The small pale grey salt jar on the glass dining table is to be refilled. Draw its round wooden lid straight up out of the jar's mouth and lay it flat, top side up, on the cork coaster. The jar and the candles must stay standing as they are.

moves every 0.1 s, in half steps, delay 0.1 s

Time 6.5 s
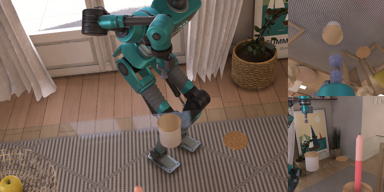C541 R498710519500600500568500573040e441677562

hold
R500508497
R500518494
R500538487
R502560480
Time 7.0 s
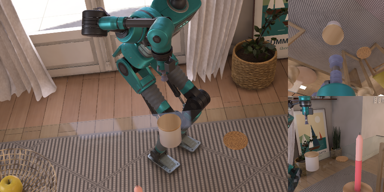C541 R498713518500600500568500573040e441677561

R503580479
R503592479
R501594483
R501592486
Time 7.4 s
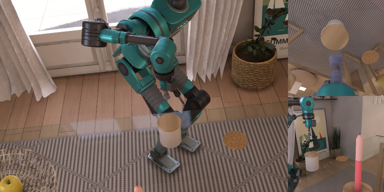C541 R499734513500600500568500573040e439687555

R501582492
R500568494
R500548497
R500530500
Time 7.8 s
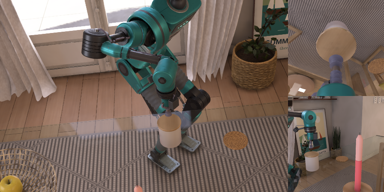C541 R499749512500600500568500573040e439693552

R500516500
hold
hold
R500500500500500500460
R500508500
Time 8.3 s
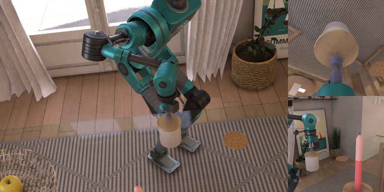C541 R499751512500600500568500573040e439694552

R498518501
R498524501
R500522500
R500518500
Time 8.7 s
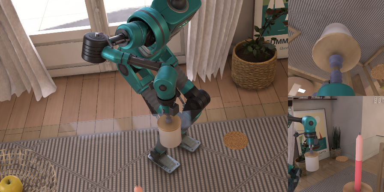C541 R499756512500600500568500573000e439696551

R500510500
R500504500
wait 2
R500498500
R500488500
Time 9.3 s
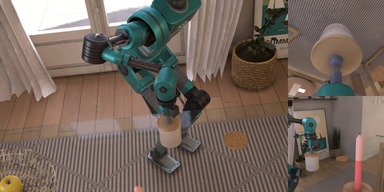C541 R499757512500600500568500573000e439696551

R500472500e501482507
R503460500
R517454499
R536456496
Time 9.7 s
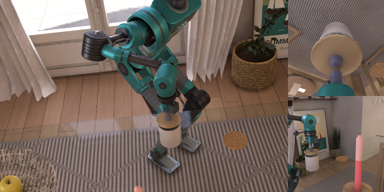C541 R500750512500600500568500573000e440692552

R563470494
R587486492
R600496489
R607502488
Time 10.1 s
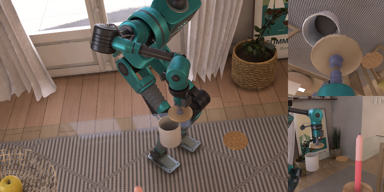C541 R512744510499600500568500573000e452685549

R609506489
R609512489e598510480
R606526489e589540472
R600540489e580558471
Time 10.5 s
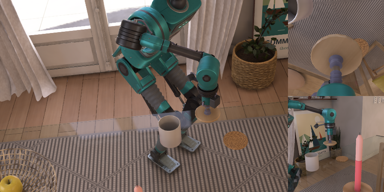C541 R536746508499600500568500573000e476683544

R586558490e570566475
R569572492e556572479
R545574494e534570482
R523568496e518554487
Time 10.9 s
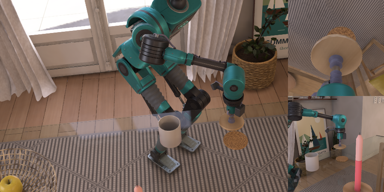C541 R557760506499600501568500573000e494701538

R509550498
R502532499
R499516498
hold
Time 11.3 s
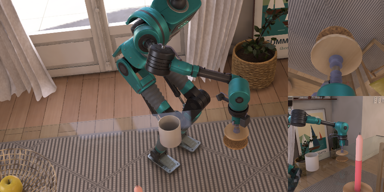C541 R559769506500600500568500573000e496705537

hold
hold
R500510500
R500522500
R500530500
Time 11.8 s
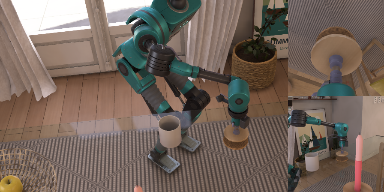C541 R559772506500600500568500573000e496706537

R500528500
R500522500
R500512500
R500506500
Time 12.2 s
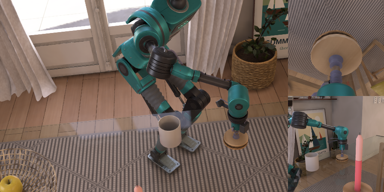C541 R559777506500600500568500573000e497708536

hold
hold
R500504500500500500530
hold
hold
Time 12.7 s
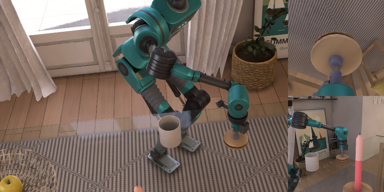C541 R559777506500600500568500573040e497708536

hold
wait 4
R500500500
R500496500
R500488500
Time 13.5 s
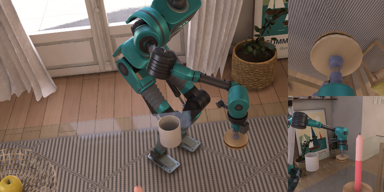C541 R559777506500600500568500573040e497708536

R500474500
R500454500
R500434500
R500426500
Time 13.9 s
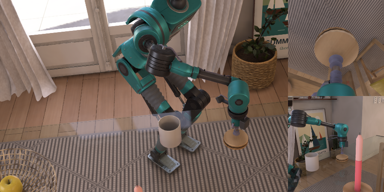C541 R559770506500600500568500573040e496706537

R500424500
R500438500
R500458500
R500478500
